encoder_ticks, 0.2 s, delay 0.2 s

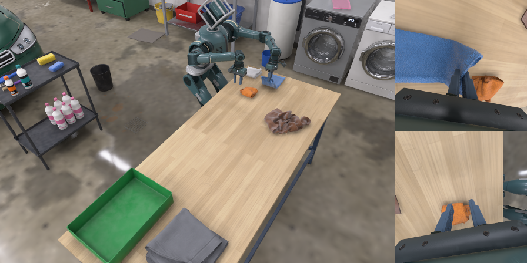R joints 131 55 -121 105 -68 88 -47, 432 -280 149, 1 0 -100, -100 -1 -1, 34. L joints 91 9 -84 62 96 -80 52, 563 -34 79, 5 -30 -95, -2 -95 30, 7. Torso joints 264. Base. Camera 1280 -1814 1350, -45 56 -69, 80 60 -4
3538,2676,676,3248,1275,3053,1514,34,3082,2146,1095,2754,3142,1134,2642,7,264,0,0,2048

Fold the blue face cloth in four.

3537,2676,676,3248,1275,3052,1514,34,3047,2277,1151,2839,3216,1187,2592,7,264,0,0,2048
